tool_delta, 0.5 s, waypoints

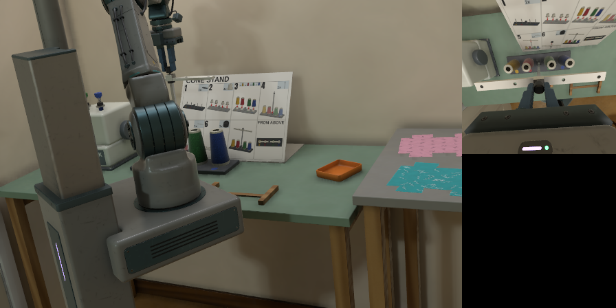R -234 257 1786, 0 100 0, 89 0 -45, 21. Base. Camera 595, -4 30 95, 99 13 0

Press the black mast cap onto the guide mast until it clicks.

R500499510500500500488 B500500500
